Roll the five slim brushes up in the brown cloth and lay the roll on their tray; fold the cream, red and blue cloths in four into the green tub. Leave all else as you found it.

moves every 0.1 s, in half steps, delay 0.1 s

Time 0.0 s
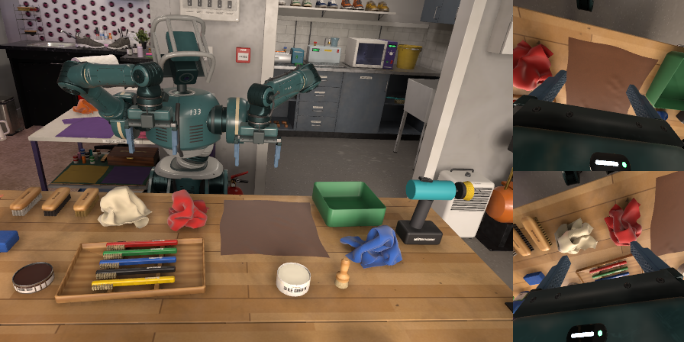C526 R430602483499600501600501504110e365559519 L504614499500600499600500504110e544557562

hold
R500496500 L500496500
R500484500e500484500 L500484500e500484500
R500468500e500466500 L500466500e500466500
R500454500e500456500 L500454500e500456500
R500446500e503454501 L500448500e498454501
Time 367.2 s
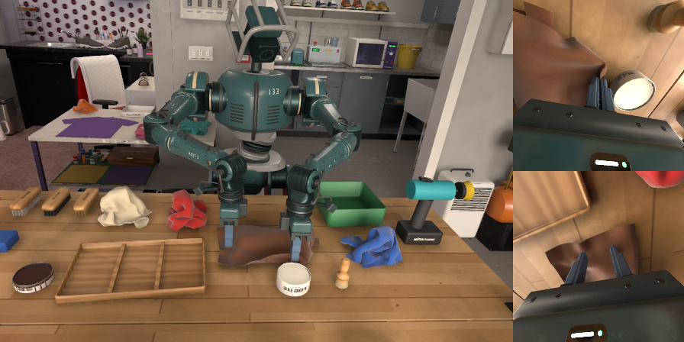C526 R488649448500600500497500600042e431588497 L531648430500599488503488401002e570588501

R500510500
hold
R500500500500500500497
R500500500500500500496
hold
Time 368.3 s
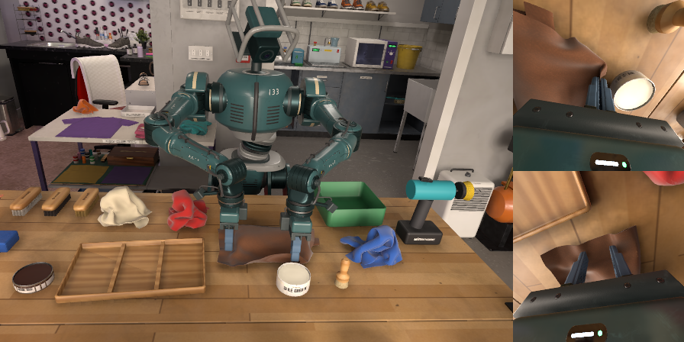C526 R488652448500600500497500600041e431589497 L531648430500599488503488401002e570588501

R500508500
R500510500
R500510500
R500510500
hold
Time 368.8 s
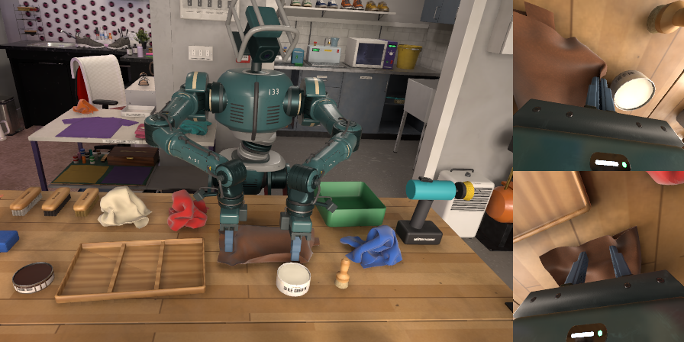C526 R488653448500600500497500600041e431590497 L531648430500599488503488401002e570588501

L501502497
hold
hold
hold
R500510500500500500496
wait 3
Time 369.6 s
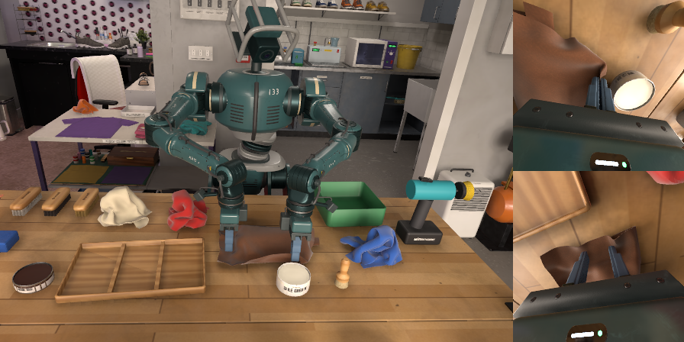C526 R488653448500600500497500600037e431590497 L531648430500599488503488401002e570588501

R498510501502500499496
hold
hold
hold
R499510503501500502497
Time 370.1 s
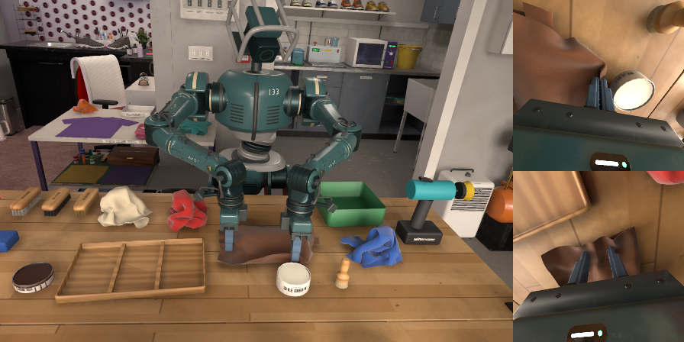C526 R488653448501600500497500600033e431590497 L531648430500599488503488401002e570588501

hold
R498510501500500500497
hold
R498510501502500499497
hold
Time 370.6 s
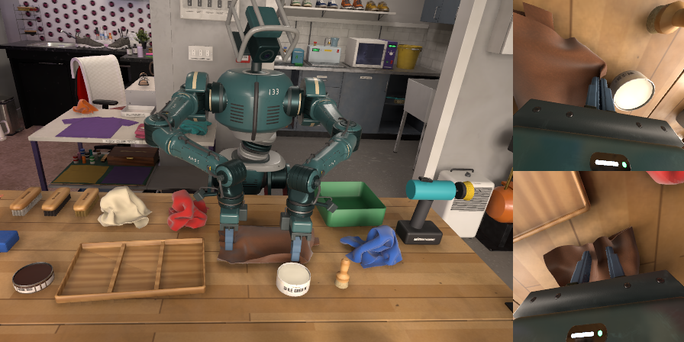C526 R488653448501600500497500600026e431590497 L531648430500599488503488401002e570588501

R498510501501500502497
hold
R499510503500500500497
hold
R498510501502500499497
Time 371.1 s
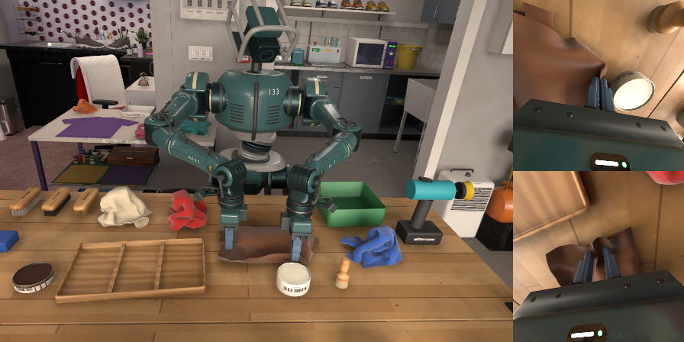C526 R488653448500600500497500600021e431590497 L531648430500599488503488401002e570588501

hold
R498510501501500502497
hold
R499510503500500500497
hold
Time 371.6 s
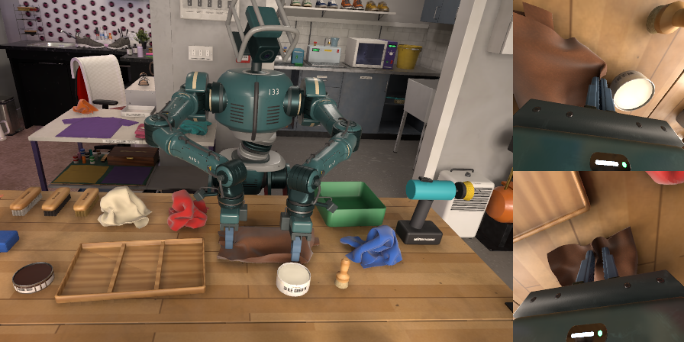C526 R488653448500600500497500600013e431590497 L531648430500599488503488401002e570588501

R499510503503500501497
hold
hold
hold
R498510501500500500497
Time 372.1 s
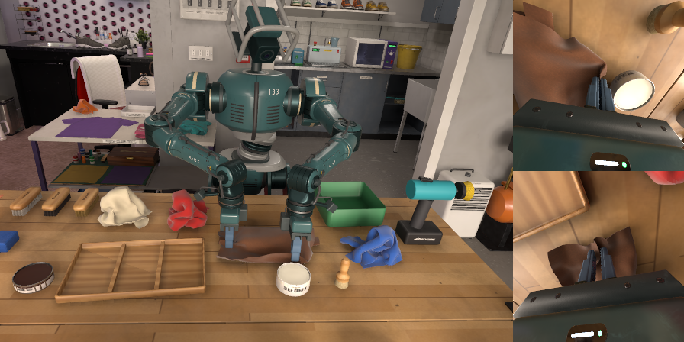C526 R488653448500600500497500600011e431590497 L531648430500599488503488401002e570588501

R499510503500500500506
hold
hold
R499512503503500501497
hold
R499510503
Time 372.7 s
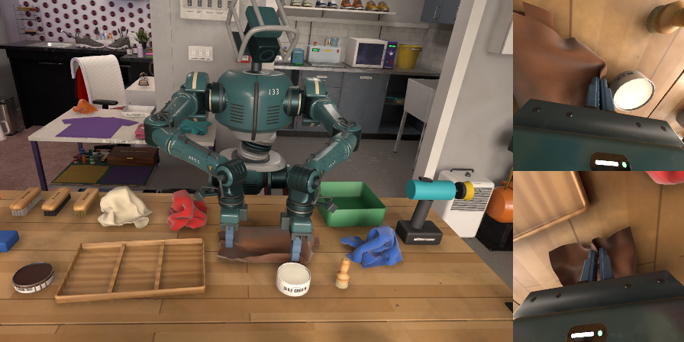C526 R488653448500600500497500600003e431590497 L531648430500599488503488401002e570588501

R499510503502500499505
R499510503502500499495
hold
hold
hold
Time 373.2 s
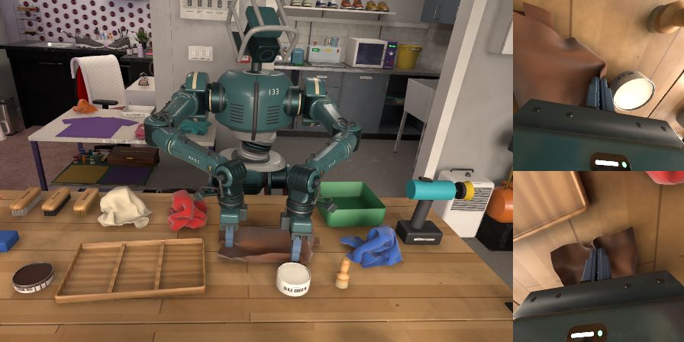C526 R488653448500600500497500600002e431590497 L531648430500599488503488401002e570588501

hold
hold
hold
hold
hold
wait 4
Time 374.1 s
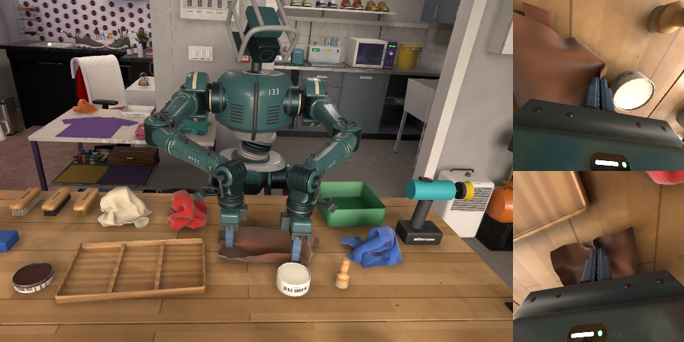C526 R488653448500600500497500600002e431590497 L531648430500599488503488401002e570588501

hold
hold
hold
hold
hold
hold
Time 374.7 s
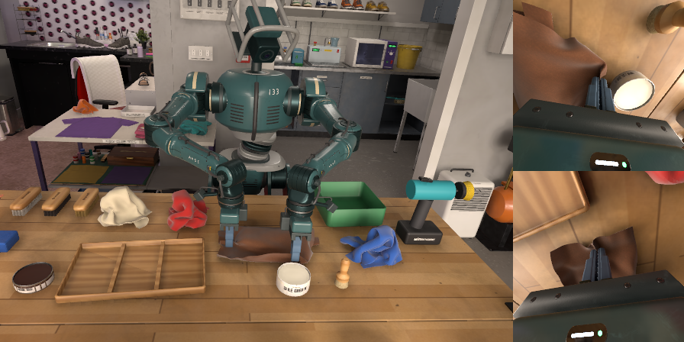C526 R488653448500600500497500600002e431590497 L531648430500599488503488401002e570588501

L499502498500500500510
R499508503 L499502498500500500508
R497506503501500502500 L501502497
R497504503 L500502496501500497503
R499502503
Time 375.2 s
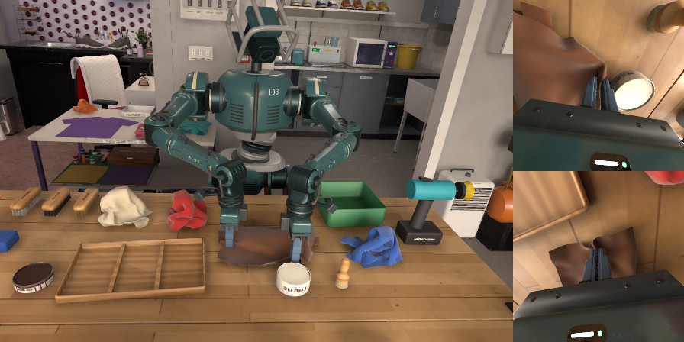C526 R488653449500600500497500600002e431590497 L531648430500599488503488401010e570588501

R498500501 L499500498500500500500
R498498501 L503494497
R500496500 L503488497
R500494500 L501478497
R500494500 L501472497500500500504
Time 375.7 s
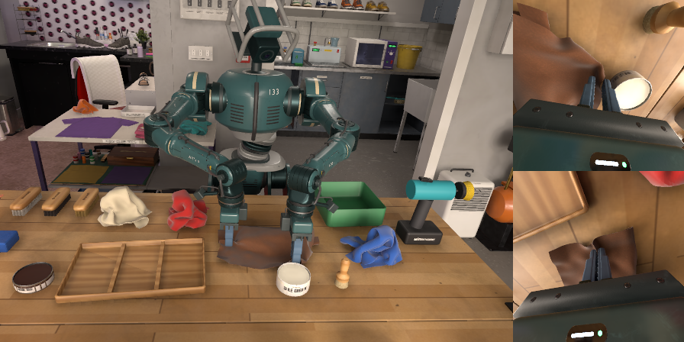C526 R488653449500600500497500600002e431589497 L531647429500599488503488401014e568587501

R500496500 L504472498
R500496500 L506476499500500500505
R500496500 L509480505
R500496500 L513482510502500499505
R500496500 L516484517504500500500e523482503
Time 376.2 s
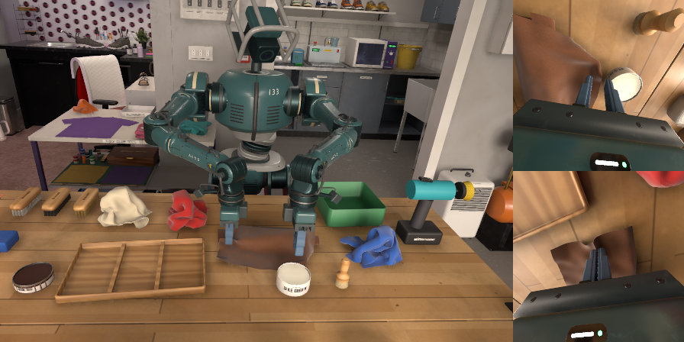C526 R488651449500600500497500600002e431589497 L532640429500599488503488401023e570584501

L521486523504500500505e533484505
R497498499 L524488529506500499500
R498498501 L524490531506500499505
R500496500 L522492530506500499500
R500496500 L520496531505500502500
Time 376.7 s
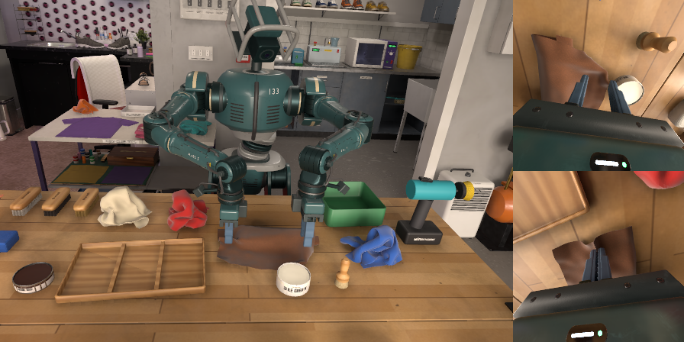C526 R488650449500600500497500600002e430588497 L538636436501600492503492400038e579581503

L516500532505500502500
R500498500 L514506533506500499500
R500498500 L512510532
R500496500 L512514532504500500500
L512516532504500500500
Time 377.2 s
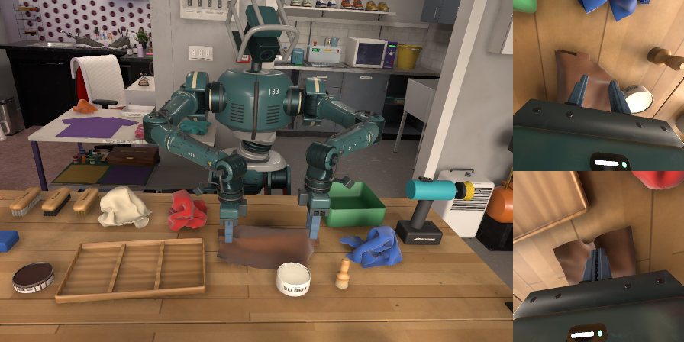C526 R488650449500600500497500600002e430588497 L542637444501600496503496400038e588582506

R500498500 L511516530504500500500
L509514525504500500500
R500498500 L506510519
L502504510
hold
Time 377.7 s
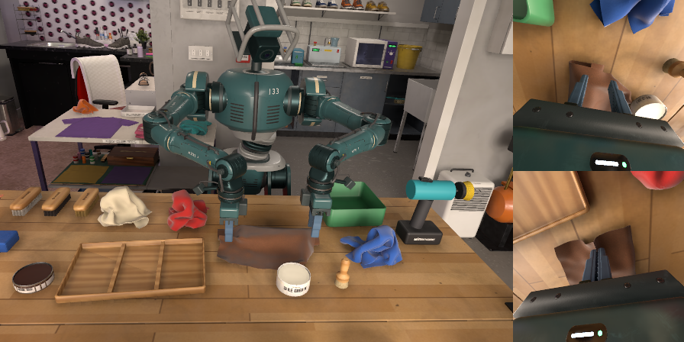C526 R488649449500600500497500600002e430588497 L545641452500600500503500400038e594584509

L500500500
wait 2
L500508500
L500516500
L501520502
L501522502
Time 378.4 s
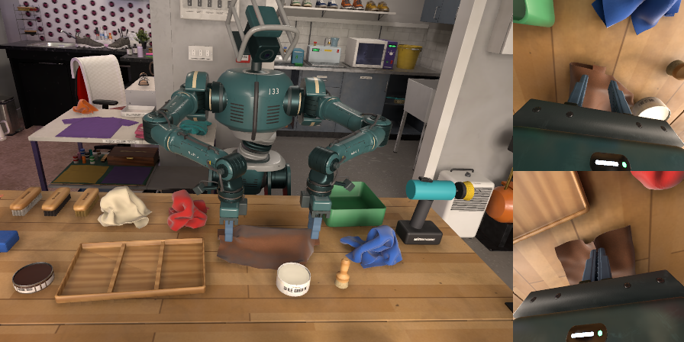C526 R488649449500600500497500600002e430588497 L545643452500600500503500400038e594585509

L500520500
L500516500
L500510500
hold
L500500500
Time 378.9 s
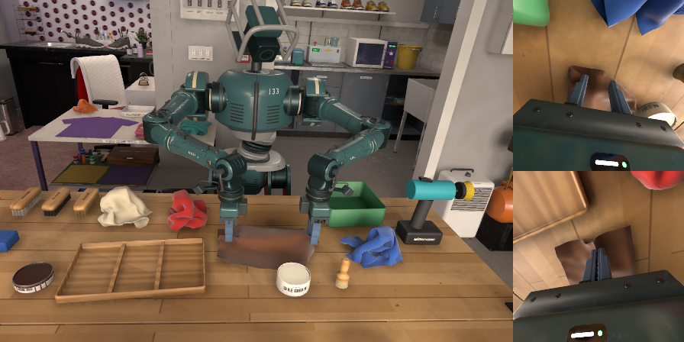C526 R488649449500600500497500600002e430588497 L545647452500600500503500400038e594587509

hold
hold
L500500500
L500504500
L500508500
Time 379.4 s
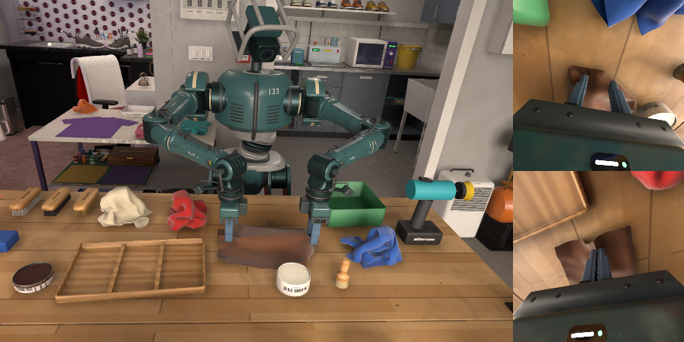C526 R488649449500600500497500600002e430588497 L545647452500600500503500400038e594587509

L500510500e497498497
L500512500
L500510500
L500512500
L500510500
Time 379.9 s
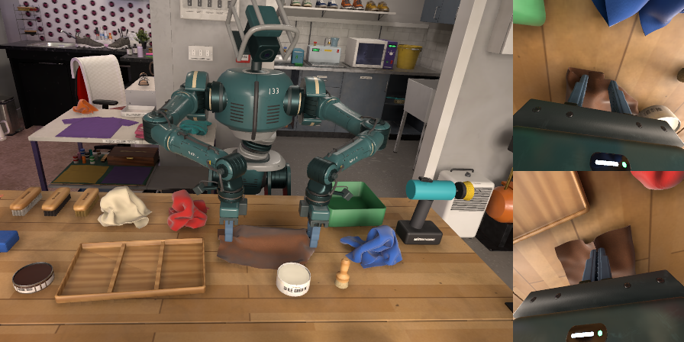C526 R488649449500600500497500600002e430587497 L545650452500600500503500400038e594587509

L500510500
hold
hold
hold
hold
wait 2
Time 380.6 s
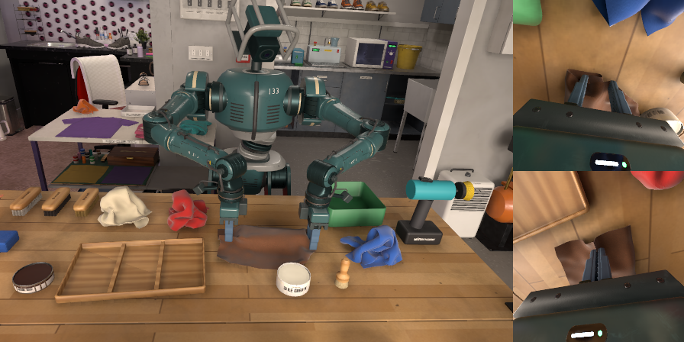C526 R488649449500600500497500600002e430587497 L545651452500600500503500400038e594588509

L498500501
L498502501
hold
hold
hold
hold
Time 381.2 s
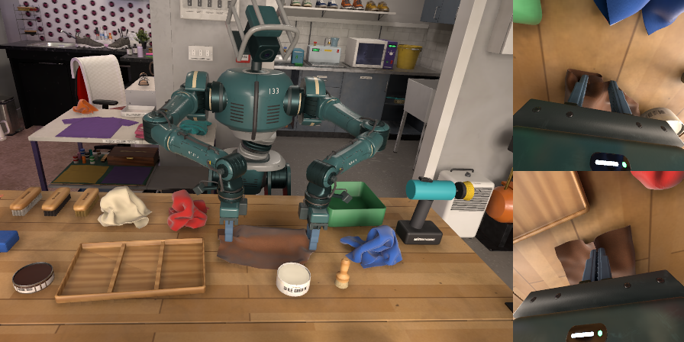C526 R488649449500600500497500600002e430587497 L545652452500600500503500400038e594589509

hold
L500502500
L500506500
L500508500
L501508502
L501510502
hold
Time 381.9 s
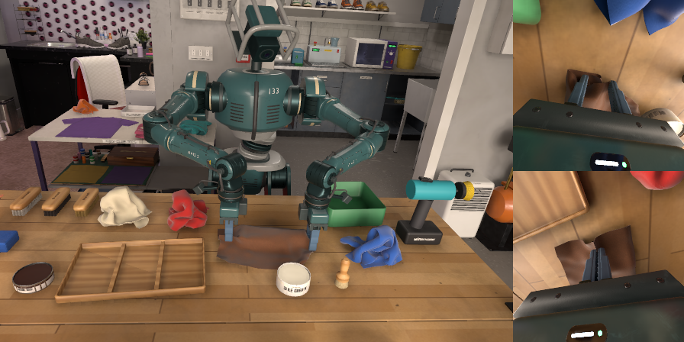C526 R488649449500600500497500600002e430587497 L545652452500600500503500400038e594589509

hold
hold
hold
hold
L500510500500500500497
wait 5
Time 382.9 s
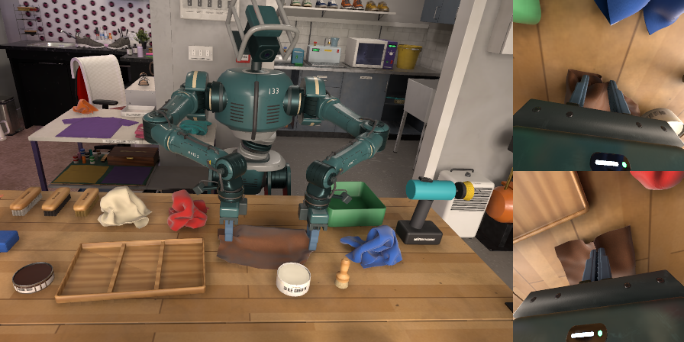C526 R488649449500600500497500600002e430587497 L545652452500600500503500400035e593589509

hold
L500508500
hold
L500510500
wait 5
L500508500
hold
L500510500
hold
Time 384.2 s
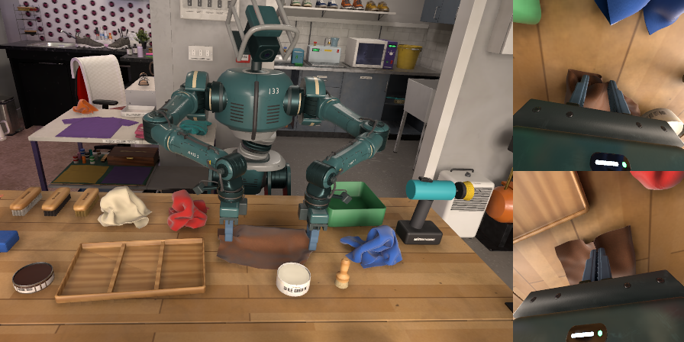C526 R488649449500600500497500600002e430587497 L545652452500600500503500400035e593589509

hold
hold
hold
hold
hold
hold
L500508500
hold
L500510500
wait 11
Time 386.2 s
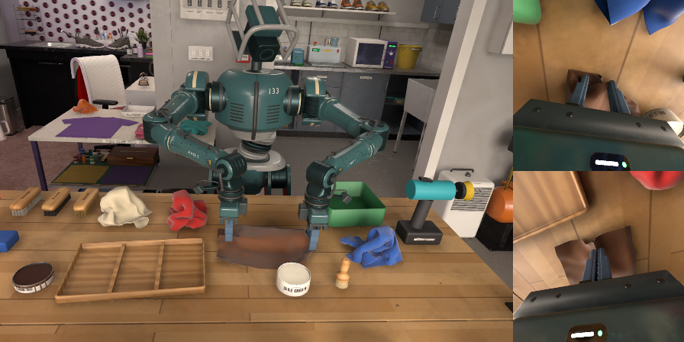C526 R488649449500600500497500600002e430587497 L545652452500600500503500400035e593589509

hold
hold
hold
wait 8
L500508500500500500496
hold
